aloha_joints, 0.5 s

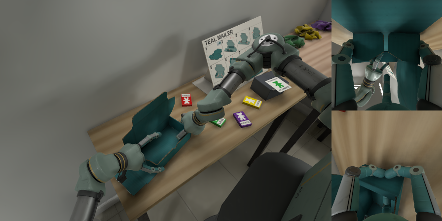R joints 93 32 -115 121 -152 83 103, 502 -128 13, 43 2 -90, -80 47 -38, 10, tips 0 -12 128, 7 0 125, -16 10 129. L joints 61 41 -69 96 -90 60 55, 514 45 57, 4 -81 -58, 85 34 -41, 130, tips 0 77 148, 70 -38 147, -55 -32 152. Torso joints 364. Base. Camera 200 252 675, 49 -46 -74, -71 -70 -4
[1.063, 0.714, -1.211, 1.682, -1.564, 1.044, 0.962, 0.92, 0.000, 0.077, 0.148, 0.070, -0.038, 0.147, -0.055, -0.032, 0.152, 1.622, 0.565, -2.001, 2.105, -2.648, 1.451, 1.802, 0.07, 0.000, -0.012, 0.128, 0.007, 0.000, 0.125, -0.016, 0.010, 0.129, 0.364, 0.000, 0.000, 0.000]

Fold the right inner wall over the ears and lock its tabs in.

[1.060, 0.709, -1.209, 1.682, -1.561, 1.038, 0.961, 0.81, -0.001, 0.070, 0.150, 0.062, -0.030, 0.150, -0.055, -0.031, 0.152, 1.632, 0.588, -1.995, 2.080, -2.612, 1.399, 1.734, 0.00, 0.000, 0.003, 0.121, -0.010, -0.005, 0.115, 0.002, -0.004, 0.116, 0.364, 0.000, 0.000, 0.000]
